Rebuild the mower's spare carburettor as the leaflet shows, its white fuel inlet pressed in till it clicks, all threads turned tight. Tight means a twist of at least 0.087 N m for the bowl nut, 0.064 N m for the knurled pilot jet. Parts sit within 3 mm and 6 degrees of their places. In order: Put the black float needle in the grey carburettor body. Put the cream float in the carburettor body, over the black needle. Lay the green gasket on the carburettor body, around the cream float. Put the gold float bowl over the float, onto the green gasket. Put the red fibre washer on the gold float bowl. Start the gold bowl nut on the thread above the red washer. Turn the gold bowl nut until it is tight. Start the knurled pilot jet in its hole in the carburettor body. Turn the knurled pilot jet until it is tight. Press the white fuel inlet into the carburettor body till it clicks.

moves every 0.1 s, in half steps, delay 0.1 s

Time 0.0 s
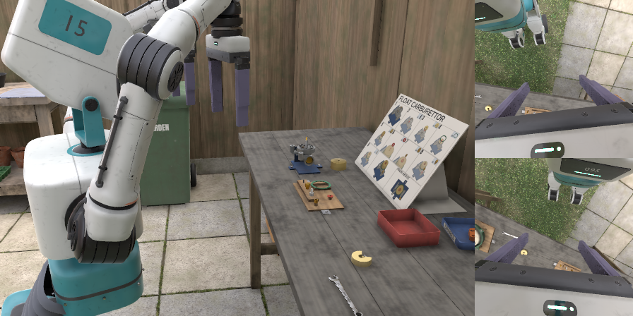C521 R493561475500600500458500591128e465523412 L458567554500600500458500591128e390532564

hold
R500496500 L500496500
R500486500e500486500 L500486500e500486500
R500472500e500470498 L500472500e500470500
R500460500e500460500 L500460500e500460500
R500452500e500460504 L500452500e502456498
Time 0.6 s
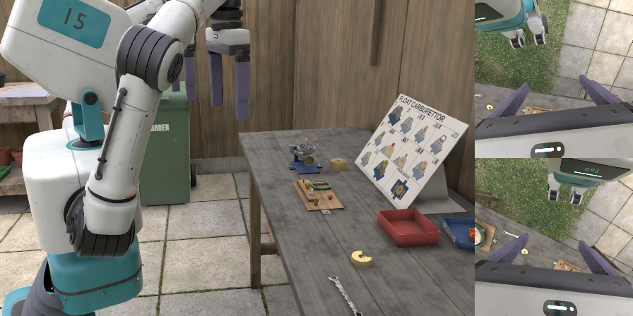C521 R493555475500600500458500591128e465517412 L458561554500600500458500591128e391526563

R500450500e500460504 L500450500e504456496
R500456500e500460502 L500456500e502458498
R500460500e500460500 L500460500e500460500
R500462500e500460500 L500462500e500460500
R500462500e500460500 L500462500e500460500
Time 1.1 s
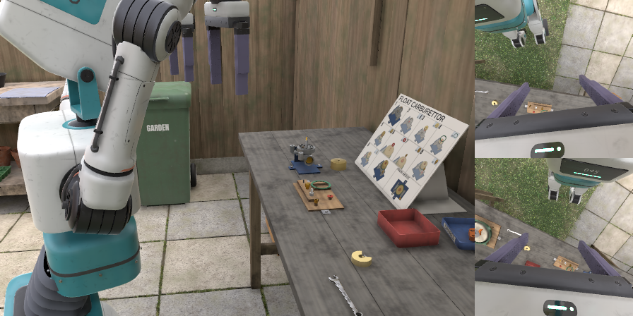C521 R493542475500600500458500591128e465506413 L458549554500600500458500591128e391515563

R500462500e500460498 L500462500e500462502
R500462500e500460500 L500462500e500460502
R500462500e500460498 L500462500e500460500
R500460500e500460500 L500460500e500460500
R500462500e500460500 L500462500e500460500
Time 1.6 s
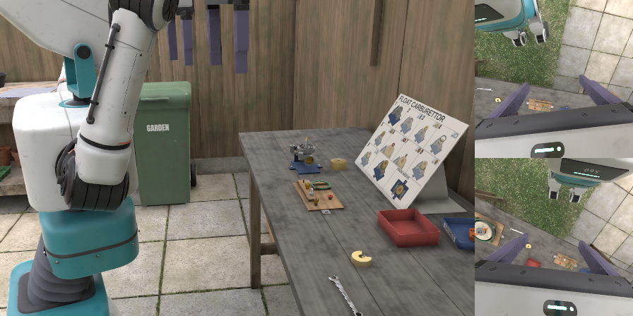C521 R493531475500600500458500591128e465495413 L458538554500600500458500591128e391504563

R500470500e500460496 L500470500e498462504
R500482500e500470494 L500482500e496474506
L500494500
hold
hold
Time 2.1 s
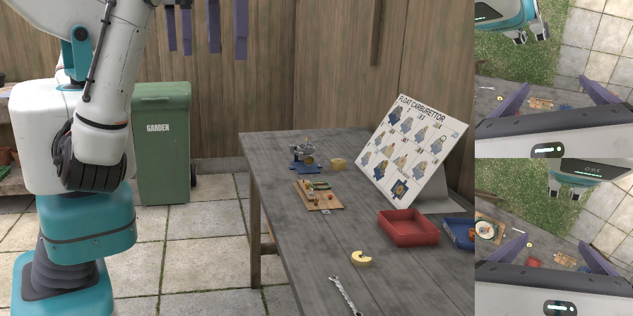C521 R493527475500600500458500591128e465489412 L458534554500600500458500591128e390498564

hold
hold
B502500499
B510500494
B522500487
B534499479
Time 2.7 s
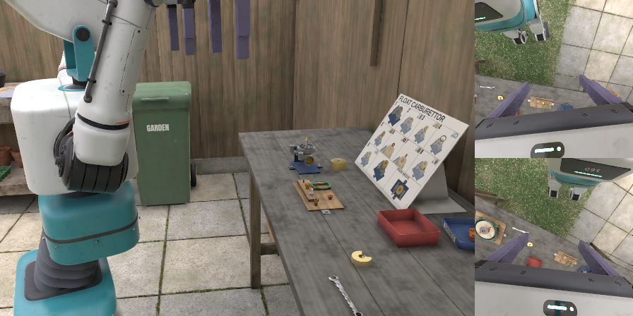C521 R496526475501600500460500592128e468489413 L463533554501600500460500592128e397498566

B545499473
B553499468
B558498465
B562498463
L502500498 B563498462
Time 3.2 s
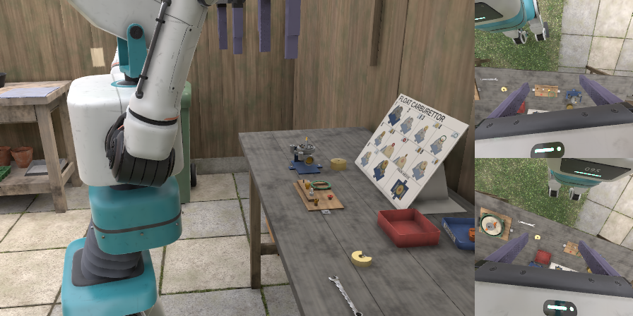C521 R526527474500600500472500596128e489489415 L503533557500600500472500596128e438498576

B561498463
R500500498 L500500498 B557498466
B551498469
B542498474
B532499480
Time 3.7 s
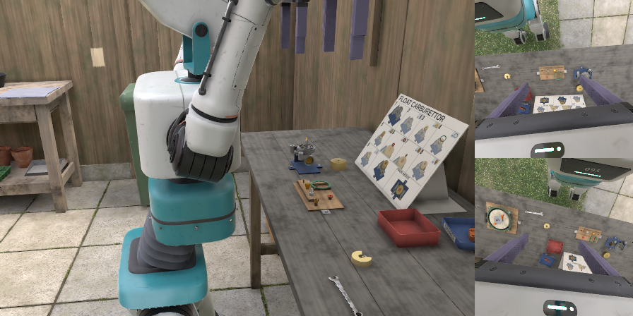C521 R556527469500600500484500599128e512489415 L543534553500600500484500599128e481498581

B521500487
R494498502 L494498502 B510500494
hold
hold
hold
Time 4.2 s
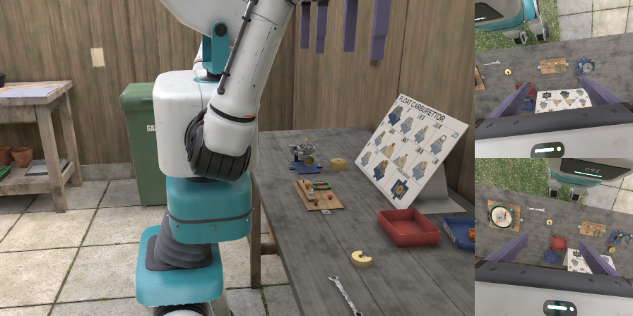C521 R561527467500600500487500599128e516489415 L550533552500600500487500599128e489498582

hold
hold
hold
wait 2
L500500504
L500500510500498498500
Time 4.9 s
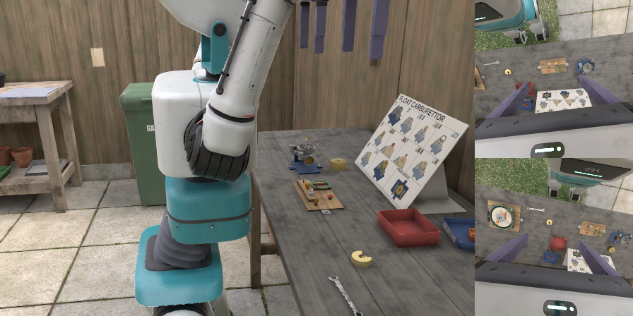C521 R561527467500600500487500599128e516489415 L550533552500600500487500599128e489498582

L502498516500496494500
L502498524498494492500e474500510
L501498532498492490500e466500509
L499496540498490488500e462504515
L499498548498490486500e458510519
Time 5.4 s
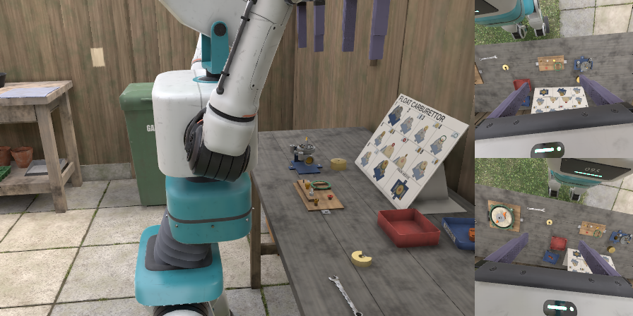C521 R561527467500600500487500599128e516489415 L550533559507600499481502598128e482499585

L499500554496490484500e454512521
L497502558496488482500e448516523
L497504564496488482500e446520525
L495508566494488480500e444526527
L495514570492488480500e441534529
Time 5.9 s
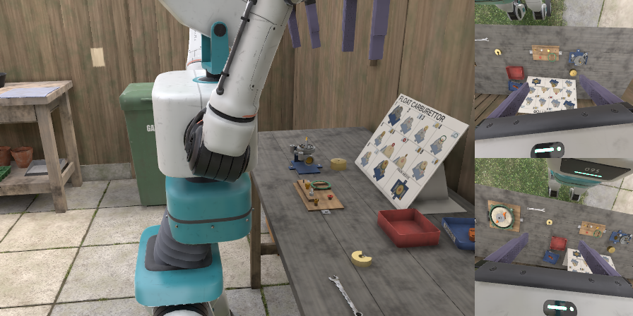C521 R561527467500600500487500599128e516489415 L550534575524597497472510595128e467504592

L491522572492488482500e443540531
L485534576492486486500e447546531
L475550578490482494500e451550531
L469566573488480500500e459556531
L469576563488480504500e465560531
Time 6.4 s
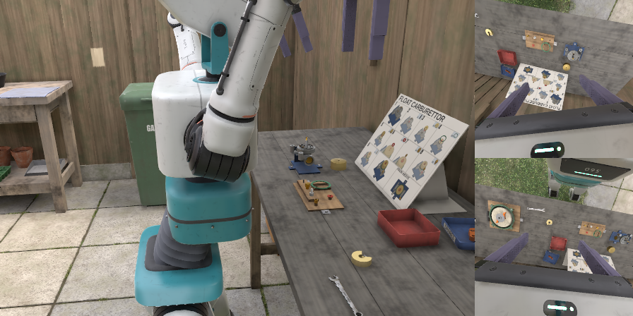C521 R561527467500600500487500599128e516489415 L545544596537593492460523589128e453519601

L475584552486484504500e473562530
L481592538486488506500e483566530
L488598522486492508500e492568528
L496598506488496510500e500566526
L502598490488502510500e510568526
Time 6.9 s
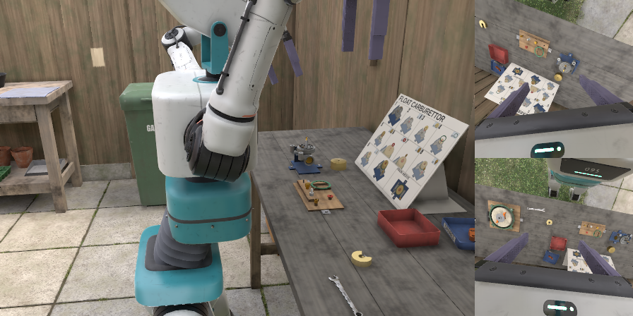C521 R561527467500600500487500599128e516489415 L540569606534592483449534579128e449538610

L508596476490504510500e518566524
L517590464492508510500e524558520
L521584454494512508500e532554519
L521576446496516508500e542556519
L523568440498518508500e548542515
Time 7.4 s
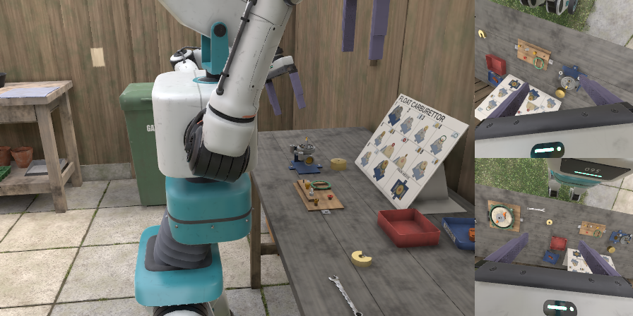C521 R561527467500600500487500599128e516489415 L544594597525593473453536580128e456554615

L523562438502518508500e550532513
L521554438504520506500
L519544440506522504500
L515540442508520504500e554518505
Re500494496 L513534448510520504500e550502501
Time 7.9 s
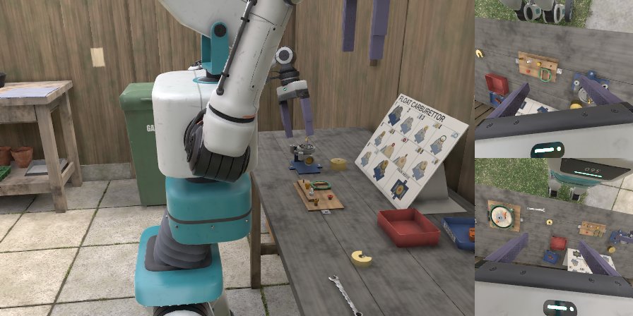C521 R561527467500600500487500599128e516489415 L550609580514595472467531589128e471562617

Re500500498 L511528454512520502500e546492499
Re500504500 L509526458514520502500e548490497
L503524468514516504500e542492495
Re500500500 L496522480516514504500e536490497
L494520490516510504500e528488494
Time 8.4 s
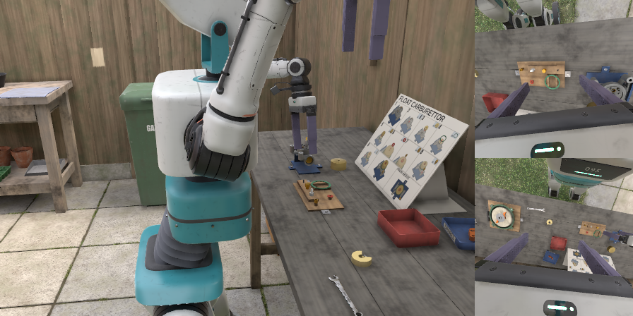C521 R561527467500600500487500599128e516488414 L552617569506598483482518597128e483560617

L494516494514508506500e528486494
L494514498514506506500e524490496
L494510500514506504500e516488498
L494508502510504502500e516488494
L498504502508504502500e510492498
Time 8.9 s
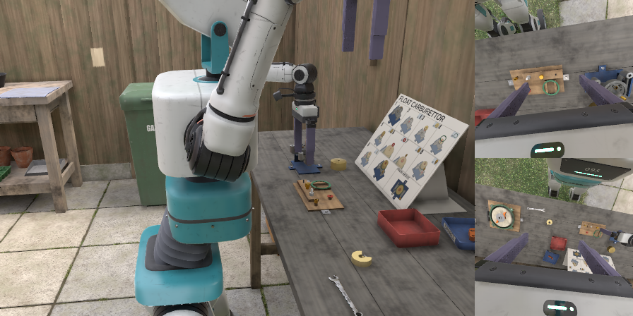C521 R561527467500600500487500599128e516489415 L550621568501600496489504599128e490556615

L498504502506502502500
hold
hold
hold
L500516500500500500460
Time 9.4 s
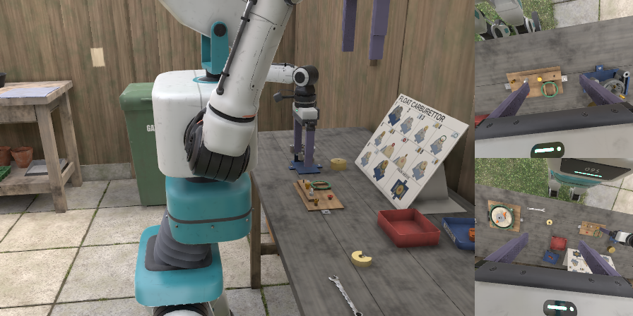C521 R561527467500600500487500599128e516489415 L550621569500600500490500599128e491556615

L500534500500500500460
L498548500500500500460
L498554500500500500460
L500544500500500498460
L500530500500500498460
